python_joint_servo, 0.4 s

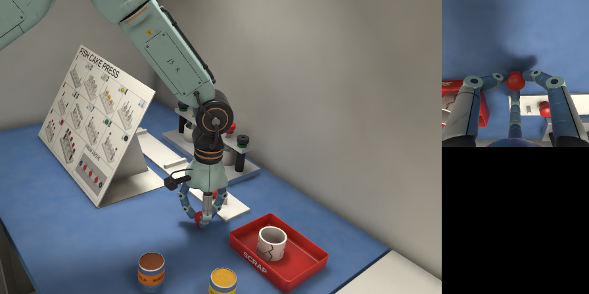R joints 28 39 97 5 39 -90, 454 -247 33, -1 0 -100, 52 85 0, 29, tips 0 -22 146, 19 11 146, -20 11 146. Torso joints 295. Base. Camera -19 -799 595, 60 65 -47, 76 -64 9
arm.servo_j([0.482, 0.681, 1.686, 0.080, 0.685, -1.566])
arm.gripper.move(0.029)
arm.move_thumb(0.000, -0.022, 0.146)
arm.move_index(0.019, 0.011, 0.146)
arm.move_middle(-0.020, 0.011, 0.146)
torso.move(0.295)
base.move(0.000, 0.000, 0.000)

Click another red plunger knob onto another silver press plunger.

arm.servo_j([0.395, 0.587, 1.605, 0.056, 0.856, -1.454])
arm.gripper.move(0.014)
arm.move_thumb(0.000, -0.012, 0.141)
arm.move_index(0.006, 0.004, 0.140)
arm.move_middle(-0.007, 0.004, 0.140)
